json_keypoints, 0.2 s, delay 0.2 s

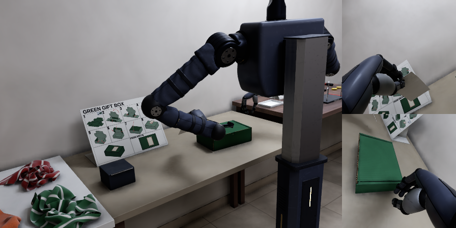R 490 -191 140, -10 10 -99, 47 88 4, 9, tips 15 35 124, 21 59 125, 4 59 125, -13 60 121, -28 62 109. L 358 234 188, 84 13 -53, -52 -7 -85, 0, tips 15 -43 124, 21 -54 125, 4 -54 126, -12 -51 121, -27 -51 109. Base. Camera -951 813 658, 90 -33 -28, -36 -93 -7
{"right": {"points": [502.0, -203.9, 258.2, 483.0, -204.4, 138.9, 496.7, -178.4, 140.2], "thumb": [15.0, 34.7, 124.2], "index": [20.8, 59.0, 125.4], "middle": [4.2, 59.2, 125.4], "ring": [-12.5, 60.2, 121.4], "little": [-27.7, 61.9, 109.2]}, "left": {"points": [257.6, 218.6, 251.2, 353.1, 233.6, 179.4, 363.5, 235.1, 196.4], "thumb": [15.4, -43.4, 124.2], "index": [20.8, -54.4, 125.4], "middle": [3.7, -53.6, 125.7], "ring": [-11.9, -50.7, 120.5], "little": [-27.3, -51.0, 109.4]}, "base": [0.0, 0.0, 0.000]}

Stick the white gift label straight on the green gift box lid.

{"right": {"points": [506.5, -115.8, 265.8, 502.0, -131.7, 146.0, 504.9, -102.2, 145.7], "thumb": [14.5, 34.5, 124.4], "index": [20.8, 59.1, 125.4], "middle": [4.2, 59.4, 125.5], "little": [-27.7, 61.9, 109.3]}, "left": {"points": [292.9, 128.9, 250.6, 388.5, 141.9, 178.6, 399.0, 143.3, 195.6], "thumb": [16.3, -54.2, 120.4], "index": [20.4, -46.6, 122.4], "middle": [4.3, -49.1, 122.8], "ring": [-11.9, -50.3, 120.5], "little": [-27.3, -50.9, 109.4]}}
